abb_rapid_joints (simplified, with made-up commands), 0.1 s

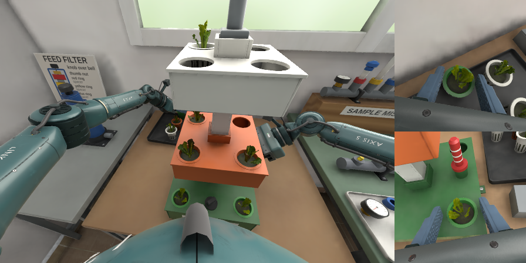R joints 67 66 -78 112 -59 52 -61, 414 -148 92, 3 78 -63, 100 -3 0, 61. L joints 83 17 -99 39 -49 36 -49, 730 85 66, 49 -58 -64, -77 -64 0, 52. Torso joints 261. Base. Head 0 42. Camera 113 0 465, 74 0 -67, 0 -100 0
T_ROB_R: MoveAbsJ [66.5,66.5,-77.6,111.5,-58.9,51.5,-60.9], v10, fine, tool0;
T_ROB_R: g_MoveTo 61.1;
T_ROB_L: MoveAbsJ [82.7,17.0,-99.4,39.5,-49.4,36.5,-49.0], v10, fine, tool0;
T_ROB_L: g_MoveTo 52.2;
Set_torso [261.3];
Set_base [0.0,0.0,0.0];
Set_head [-0.1,42.3];

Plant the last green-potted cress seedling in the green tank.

T_ROB_R: MoveAbsJ [66.6,66.5,-77.6,111.6,-58.9,51.6,-60.8], v10, fine, tool0;
T_ROB_L: MoveAbsJ [84.0,17.6,-99.3,40.7,-49.5,37.6,-48.7], v80, fine, tool0;
T_ROB_L: g_MoveTo 50.3;
Set_base [-0.1,-0.2,0.0];
Set_head [-0.1,42.2];
